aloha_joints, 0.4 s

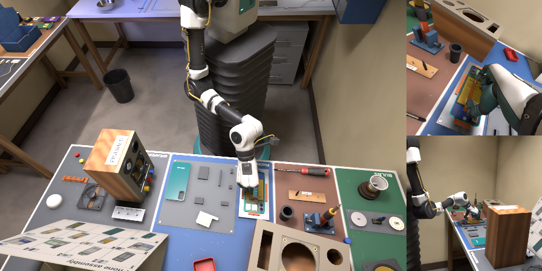R joints 1 12 94 -10 -61 60, 467 -345 33, 19 18 -96, 65 -76 -1, 37, tips 14 11 112, 15 82 113, 6 44 74, -10 40 66, -21 39 60. Torso joints 399. Base. Camera 650 -675 867, -49 33 -81, 66 75 -9
[0.024, 0.204, 1.634, -0.173, -1.069, 1.054, 0.39, 0.014, 0.011, 0.112, 0.015, 0.082, 0.113, 0.006, 0.044, 0.074, -0.010, 0.040, 0.066, -0.021, 0.039, 0.060, 0.399, 0.000, 0.000, 0.000]

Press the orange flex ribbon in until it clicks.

[0.028, 0.188, 1.547, -0.211, -0.992, 1.077, 0.39, 0.015, 0.010, 0.113, 0.015, 0.083, 0.113, 0.006, 0.044, 0.074, -0.010, 0.040, 0.066, -0.021, 0.039, 0.060, 0.399, 0.000, 0.000, 0.000]
